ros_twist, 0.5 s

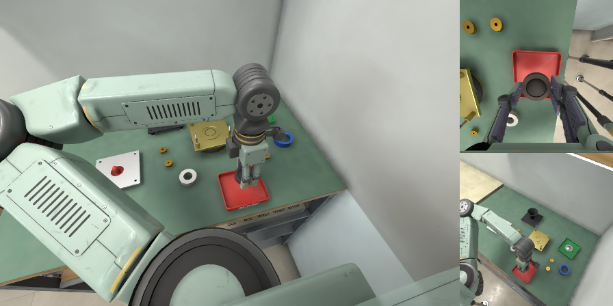R 474 -128 97, 0 0 -100, -100 -5 0, 52. Base. Head -15 52. Camera 229 -20 519, 60 -16 -79, -26 -96 0

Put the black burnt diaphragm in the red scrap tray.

twist: {linear: {x: 0.003, y: 0.003, z: -0.112}, angular: {x: 0.00, y: 0.00, z: 0.00}}
gripper: {position: 0.047}
cmd_vel: {linear: {x: 0.000, y: 0.000}, angular: {z: 0.000}}
head: {pan: 0.00, tilt: 0.00}
